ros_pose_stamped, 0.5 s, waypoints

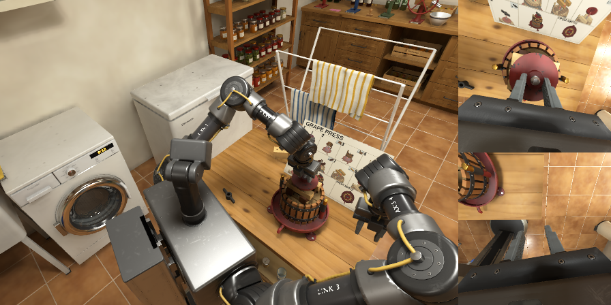R 470 -271 1101, 0 -1 -100, 45 -89 1, 41. L 524 30 1045, 29 5 -96, 23 -97 1, 32. Base. Camera -53 -415 1825, 36 64 -68, 84 -53 -6
right_pose: {position: {x: 0.4705, y: -0.2707, z: 1.1015}, orientation: {x: 0.973, y: 0.233, z: -0.001, w: 0.004}}
right_gripper: {position: 0.0409}
left_pose: {position: {x: 0.5235, y: 0.0304, z: 1.0446}, orientation: {x: -0.982, y: -0.118, z: -0.148, w: 0.010}}
left_gripper: {position: 0.0320}
base: {forward: 0.0000, left: 0.0000, turn_left: 0.000}

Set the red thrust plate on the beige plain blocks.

right_pose: {position: {x: 0.4699, y: -0.2704, z: 1.1018}, orientation: {x: 0.973, y: 0.233, z: -0.001, w: 0.004}}
left_pose: {position: {x: 0.5226, y: 0.0309, z: 1.0324}, orientation: {x: -0.982, y: -0.118, z: -0.148, w: 0.010}}
left_gripper: {position: 0.0000}
